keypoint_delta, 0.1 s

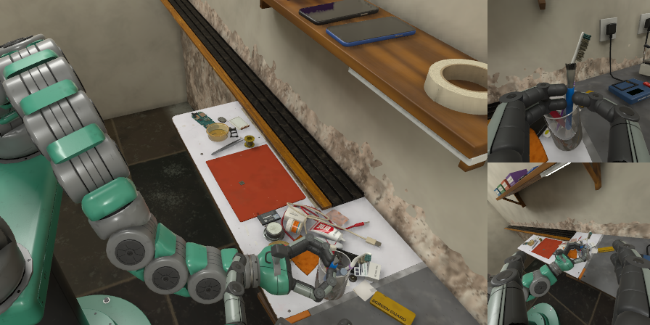R 52 459 272, 41 30 86, 82 28 -49, 126, tips 0 -75 146, 12 74 147, -12 74 147. L 169 651 455, 99 6 11, 10 21 -97, 6, tips 0 13 130, 12 -10 130, -12 -10 131. Camera 761, 0 65 76, 100 0 0

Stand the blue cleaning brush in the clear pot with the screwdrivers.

R500500500 L500500500500501496500499505t500501500i500499500m500499500
